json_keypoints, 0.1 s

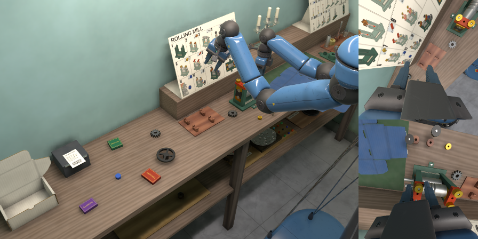R 639 -118 154, 0 0 -100, -34 94 0, 31. L 696 176 317, 39 -2 -92, -88 -30 -36, 44. Base. Camera -272 1177 1224, 57 -48 -67, -64 -77 1
{"right": {"points": [639.6, -118.6, 274.1, 647.9, -142.3, 154.0, 630.3, -94.1, 154.2]}, "left": {"points": [649.4, 179.3, 427.7, 667.5, 166.8, 305.6, 723.7, 186.2, 328.5]}, "base": [0.0, 0.0, 0.000]}

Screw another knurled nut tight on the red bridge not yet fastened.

{"right": {"points": [639.2, -117.9, 274.7, 649.9, -140.6, 154.6, 627.3, -94.5, 154.8]}, "base": [0.0, 0.1, 0.000]}
